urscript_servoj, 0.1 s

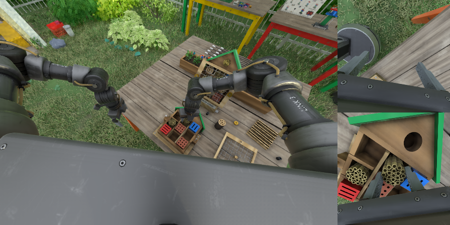R joints 80 6 -118 94 -62 -12 -17, 441 -71 107, 0 0 -100, 25 -97 0, 51. L joints 88 48 -123 121 -60 -18 72, 391 325 160, 0 0 -100, 100 7 0, 110. Torso joints 841. Base. Camera 115 8 778, 48 6 -88, 12 -99 0
servoj([1.3916, 0.1116, -2.0532, 1.6434, -1.0851, -0.2092, -0.3021]) # right
rq_move(137) # right
servoj([1.5393, 0.8407, -2.1390, 2.1055, -1.0512, -0.3057, 1.2551]) # left
rq_move(0) # left
set_torso([0.841])
set_base([0.000, 0.000, 0.0000])

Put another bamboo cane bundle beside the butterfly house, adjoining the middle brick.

servoj([1.3527, 0.1041, -2.0706, 1.5952, -1.0559, -0.2295, -0.3383]) # right
rq_move(160) # right
set_base([0.000, 0.000, 0.0001])
